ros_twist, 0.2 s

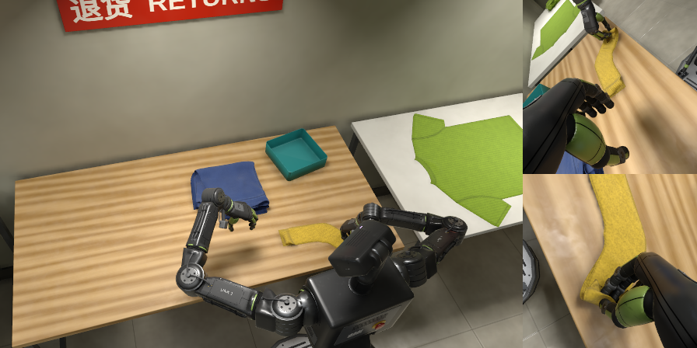R 338 -251 47, -33 -18 -92, 81 44 -38, 2, tips 16 41 123, 21 58 125, 4 58 124, -13 54 122, -27 55 109. L 479 188 184, 0 0 -100, 17 99 0, 59, tips 15 -10 125, 21 -84 125, 4 -84 125, -13 -85 121, -28 -87 110. Base. Camera -410 591 1673, 57 -30 -77, -38 -92 8

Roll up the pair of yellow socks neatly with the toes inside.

right_twist: {linear: {x: 0.025, y: 0.014, z: 0.021}, angular: {x: -0.07, y: 0.11, z: 0.03}}
right_gripper: {position: 0.000}
right_thumb: {thumb_x: 0.000, thumb_y: 0.000, thumb_z: 0.000}
right_index: {index_x: 0.000, index_y: 0.000, index_z: 0.000}
right_middle: {middle_x: 0.000, middle_y: 0.000, middle_z: 0.000}
right_ring: {ring_x: 0.000, ring_y: 0.000, ring_z: 0.000}
right_little: {little_x: 0.000, little_y: 0.000, little_z: 0.000}
left_twist: {linear: {x: 0.000, y: 0.000, z: 0.000}, angular: {x: 0.00, y: 0.00, z: 0.00}}
left_gripper: {position: 0.059}
left_thumb: {thumb_x: 0.000, thumb_y: 0.000, thumb_z: 0.000}
left_index: {index_x: 0.000, index_y: 0.000, index_z: 0.000}
left_middle: {middle_x: 0.000, middle_y: 0.000, middle_z: 0.000}
left_ring: {ring_x: 0.000, ring_y: 0.000, ring_z: 0.000}
left_little: {little_x: 0.000, little_y: 0.000, little_z: 0.000}
cmd_vel: {linear: {x: 0.000, y: 0.000}, angular: {z: 0.00}}
